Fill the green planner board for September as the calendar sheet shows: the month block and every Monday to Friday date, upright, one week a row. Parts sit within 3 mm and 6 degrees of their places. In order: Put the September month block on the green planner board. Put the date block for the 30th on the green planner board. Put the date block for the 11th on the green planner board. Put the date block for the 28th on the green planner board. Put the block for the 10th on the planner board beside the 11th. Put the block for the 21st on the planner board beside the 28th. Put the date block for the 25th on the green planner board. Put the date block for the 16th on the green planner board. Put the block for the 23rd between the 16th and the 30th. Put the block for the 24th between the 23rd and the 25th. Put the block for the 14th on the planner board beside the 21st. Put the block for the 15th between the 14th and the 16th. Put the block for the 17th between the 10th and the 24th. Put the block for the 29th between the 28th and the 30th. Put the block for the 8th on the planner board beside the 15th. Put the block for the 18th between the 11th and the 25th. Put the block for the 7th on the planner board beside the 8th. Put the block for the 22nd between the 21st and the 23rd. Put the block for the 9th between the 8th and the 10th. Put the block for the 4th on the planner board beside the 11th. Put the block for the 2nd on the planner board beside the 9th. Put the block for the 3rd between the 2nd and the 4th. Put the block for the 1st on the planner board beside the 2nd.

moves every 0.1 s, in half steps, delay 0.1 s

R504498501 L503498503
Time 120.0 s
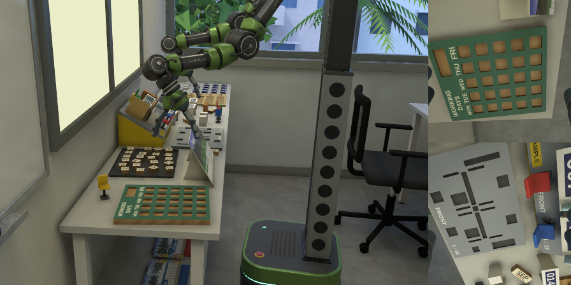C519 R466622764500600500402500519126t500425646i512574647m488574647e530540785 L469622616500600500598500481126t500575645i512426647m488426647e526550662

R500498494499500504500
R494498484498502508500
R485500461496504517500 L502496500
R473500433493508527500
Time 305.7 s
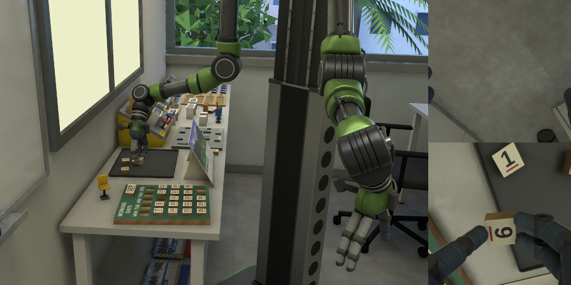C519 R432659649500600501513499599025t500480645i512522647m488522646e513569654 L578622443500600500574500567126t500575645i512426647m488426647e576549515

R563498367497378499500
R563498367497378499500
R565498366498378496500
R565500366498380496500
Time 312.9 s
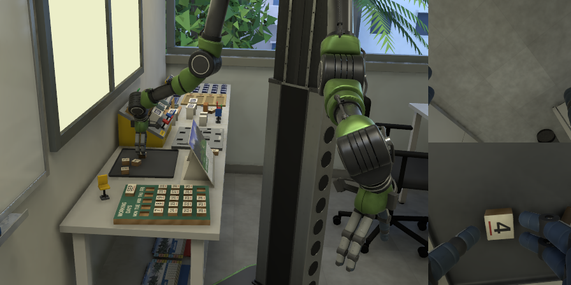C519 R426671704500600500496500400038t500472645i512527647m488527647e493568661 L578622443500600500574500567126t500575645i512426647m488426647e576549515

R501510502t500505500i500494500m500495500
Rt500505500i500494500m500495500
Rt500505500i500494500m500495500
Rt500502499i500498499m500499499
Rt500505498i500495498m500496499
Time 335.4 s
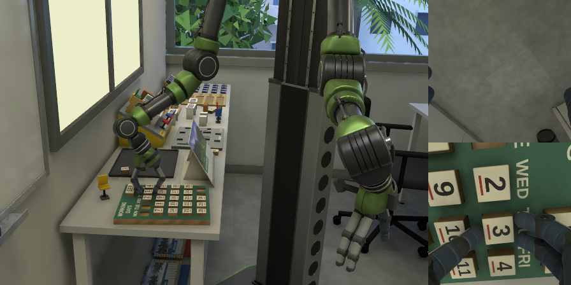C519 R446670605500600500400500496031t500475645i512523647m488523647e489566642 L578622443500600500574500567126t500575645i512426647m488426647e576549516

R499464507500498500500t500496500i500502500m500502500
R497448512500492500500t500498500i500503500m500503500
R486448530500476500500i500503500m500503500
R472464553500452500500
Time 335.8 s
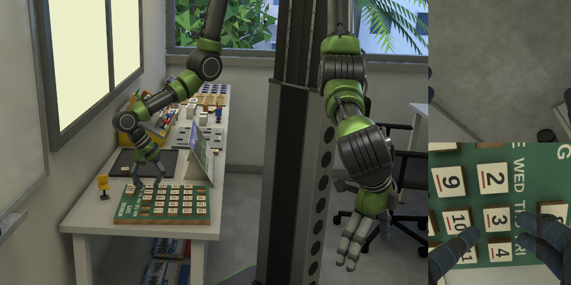C519 R446664606500600500400500494036t500472645i512525647m488525647e492567644 L578622443500600500574500567126t500575645i512426647m488426647e576549516

R455484580500428500500
R442496605500406500500m500501500
R434502621501390502500
R429504630503382501500
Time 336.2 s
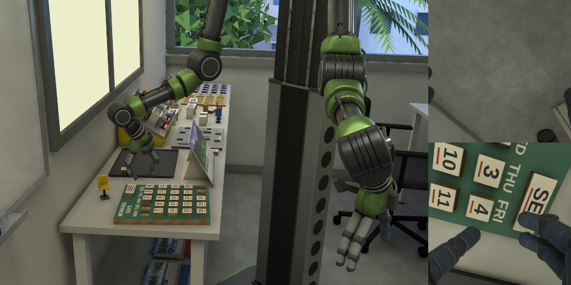C519 R438661619500600499412499452038t500472645i512527647m488527647e492567646 L578622443500600500574500567126t500575645i512426647m488426647e576549515

R428504634503378501500
R429502636504376500500
R430504633504380500500
R433504626504386500500
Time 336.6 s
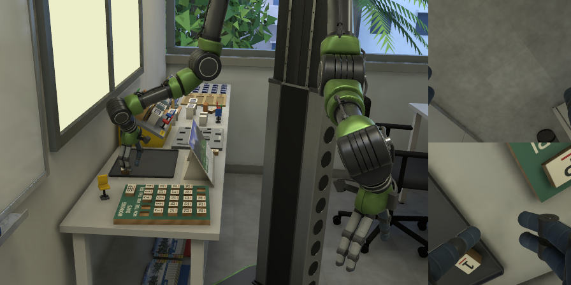C519 R425662641500600498465498406038t500472645i512527647m488527647e492568649 L578622443500600500574500567126t500575645i512426647m488426647e576549516

R445508606503404503500
R459512578503428503500
R477514549503456503500
R488510523
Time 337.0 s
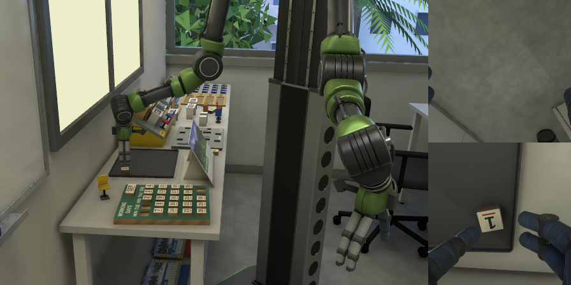C519 R416663658501600499517499401038t500472645i512527647m488527647e495568653 L578622443500600500574500567126t500575645i512426647m488426647e576549515

R495504509501492502500
hold
R501500502
hold
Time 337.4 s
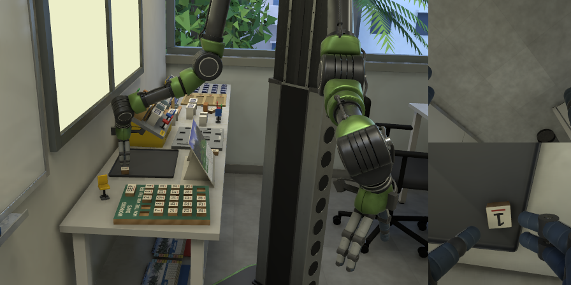C519 R415664660500600500523500403038t500472645i512527647m488527647e495568653 L578622443500600500574500567126t500575645i512426647m488426647e576549515

hold
hold
R499510503
R501522502
R499532503
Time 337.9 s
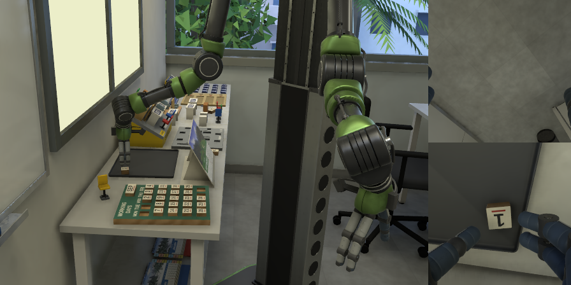C519 R415665660500600500523500403038t500472645i512527647m488527647e495568653 L578622443500600500574500567126t500575645i512426647m488426647e576549515

R501536502
R501532502
R501526502t500503501i500495500m500496500
R501518502t500504501m500495500
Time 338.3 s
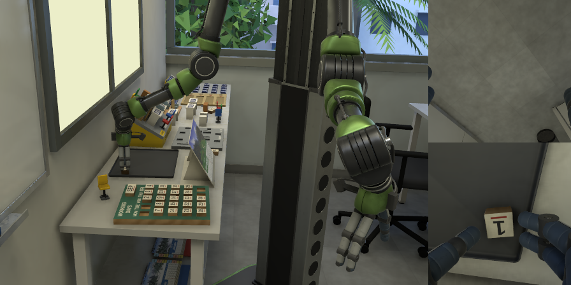C519 R415670660500600500522500403038t500472645i512527647m488527647e491567652 L578622443500600500574500567126t500575645i512426647m488426647e576549515

R501510502t500504500i500495500m500495500
R501504502t500505500i500494500m500495500
Rt500506500i500495500m500495500
Rt500501500i500499500m500498500
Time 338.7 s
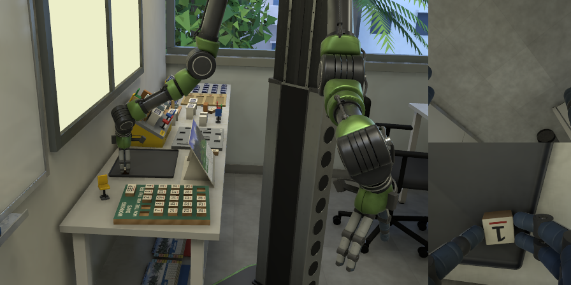C519 R415673660500600500522500403028t500477646i512521647m488522647e489567652 L578622443500600500574500567126t500575645i512426647m488426647e576549515

Rt500504499i500496499m500497499
R501490502t500508497i500493498m500494498
R501476502t500512496i500491497m500492497
R500450500t500511496
R503432497t500511496i500490496m500491497
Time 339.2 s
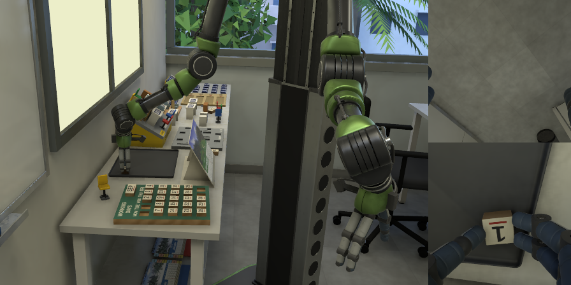C519 R415671660500600500522500403026t500478645i512520647m488521647e490567652 L578622443500600500574500567126t500575645i512426647m488426647e576549515

R511434480500502500500i500490497
R520448459
R533470428500506500500
R542486400500508500500
